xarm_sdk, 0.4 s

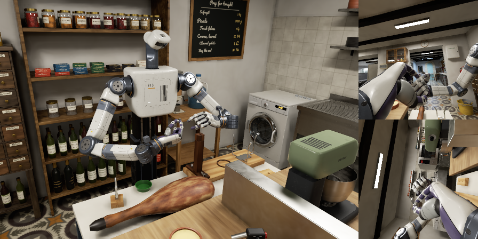R 422 -27 407, -53 60 60, 69 72 -11, 0, tips 16 38 124, 16 56 124, 7 45 63, -10 43 56, -22 42 50. L 438 43 391, -35 -84 -41, -36 52 -77, 35, tips 15 -12 124, 15 -82 125, 6 -44 74, -10 -40 66, -22 -39 59. Base. Camera 1429 -593 841, -82 46 -34, 49 87 3
right.set_servo_cartesian([421.8, -26.6, 407.3, -10.4, -52.2, -35.5])
right.set_gripper_position(0)
right.move_thumb(15.5, 37.6, 123.6)
right.move_index(16.2, 56.0, 124.4)
right.move_middle(6.5, 44.9, 62.7)
right.move_ring(-10.1, 42.6, 55.6)
right.move_little(-22.2, 42.0, 50.4)
left.set_servo_cartesian([437.6, 42.9, 390.5, -117.9, -28.8, 171.9])
left.set_gripper_position(313)
left.move_thumb(14.6, -12.3, 124.0)
left.move_index(14.8, -81.7, 125.2)
left.move_middle(5.9, -43.5, 74.1)
left.move_ring(-9.5, -39.9, 65.6)
left.move_little(-21.6, -39.4, 59.3)
base.move(0.0, 0.0, 0.0)

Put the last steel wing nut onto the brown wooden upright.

right.set_servo_cartesian([421.9, -26.8, 407.2, -10.4, -52.2, -35.5])
right.move_thumb(17.0, 49.5, 119.7)
right.move_index(17.9, 45.5, 120.5)
right.move_middle(6.5, 44.9, 62.6)
right.move_ring(-10.2, 42.8, 55.5)
right.move_little(-21.7, 41.6, 50.7)
left.set_servo_cartesian([432.5, 24.4, 423.2, -109.4, -33.5, 176.7])
left.set_gripper_position(316)
left.move_thumb(14.3, -12.3, 123.9)
left.move_index(14.9, -81.8, 125.3)
left.move_middle(5.9, -43.5, 74.2)
left.move_little(-21.4, -39.5, 59.4)
base.move(0.0, 0.1, 0.0)
